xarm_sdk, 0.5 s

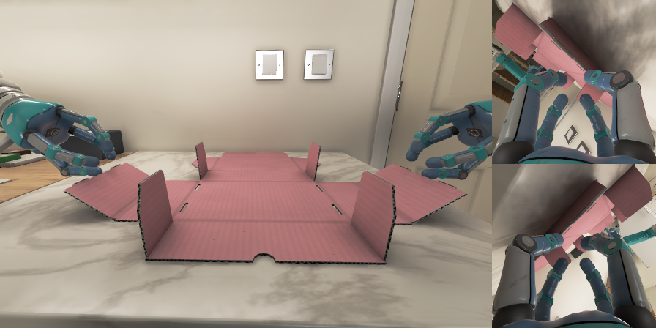R 507 -231 71, -6 86 -51, -3 51 86, 32, tips 0 -26 123, 19 0 123, 0 20 123, -19 0 123. L 468 275 69, 8 -85 -52, -4 52 -85, 31, tips 0 25 123, 20 0 123, 0 -20 123, -19 0 123. Base. Head 6 15. Camera 169 10 144, 96 10 -26, 10 -99 0
right.set_servo_cartesian([507.5, -231.2, 70.7, 120.9, -0.2, -176.4])
right.set_gripper_position(215)
right.move_thumb(0.0, -25.8, 123.2)
right.move_index(19.4, 0.0, 123.1)
right.move_middle(0.0, 19.5, 122.7)
right.move_ring(-19.3, 0.0, 123.1)
left.set_servo_cartesian([467.7, 275.4, 69.1, -121.4, 0.3, -175.0])
left.set_gripper_position(210)
left.move_thumb(0.0, 24.8, 123.4)
left.move_index(19.8, 0.0, 123.0)
left.move_middle(0.0, -19.8, 123.2)
left.move_ring(-19.5, 0.0, 123.2)
base.move(0.0, 0.0, 0.0)
head.move(5.9, 15.0)

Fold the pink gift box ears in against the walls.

right.set_servo_cartesian([508.0, -239.6, 87.8, 137.1, -0.3, -175.7])
right.set_gripper_position(225)
right.move_thumb(0.0, -23.3, 123.5)
right.move_index(22.2, 0.0, 123.3)
right.move_middle(0.0, 22.2, 122.9)
right.move_ring(-22.0, 0.0, 123.3)
left.set_servo_cartesian([467.0, 282.1, 86.2, -137.2, 0.0, -175.3])
left.set_gripper_position(226)
left.move_thumb(0.0, 23.5, 123.6)
left.move_index(22.5, 0.0, 123.2)
left.move_middle(0.0, -22.5, 123.4)
left.move_ring(-22.1, 0.0, 123.5)
base.move(0.1, 0.0, 0.0)
